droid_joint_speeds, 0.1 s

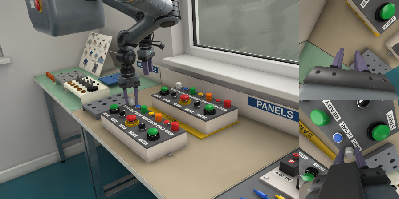R joints 67 -17 -117 78 -66 -17 -59, 271 134 90, 0 0 -100, -91 42 0, 36. L joints 83 44 -115 93 -60 -7 -102, 467 282 154, 0 0 -100, -87 -50 0, 34. Torso joints 589. Base. Camera -312 -1019 601, 47 80 -37, 84 -54 -10

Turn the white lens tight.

[-0.01, -0.01, -0.01, -0.03, 0.01, 0.00, -2.12, 0.62, -0.01, -0.01, 0.00, -0.02, 0.01, 0.00, -0.01, 0.63, 0.005, 0.000, 0.000, 0.00]
